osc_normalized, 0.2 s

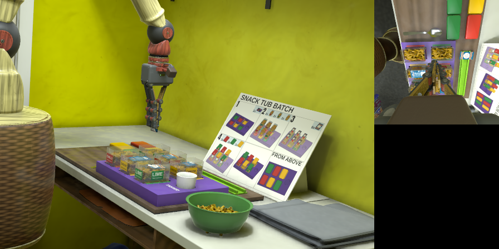R 539 4 962, 1 0 -100, 100 3 1, 1. Base. Camera -464 -1613 1314, 56 81 -18, 83 -56 9

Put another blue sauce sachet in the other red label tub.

[-0.219, 0.069, 0.000, 0.001, -0.001, -0.007, 0.99, 0.000, 0.000, 0.000]
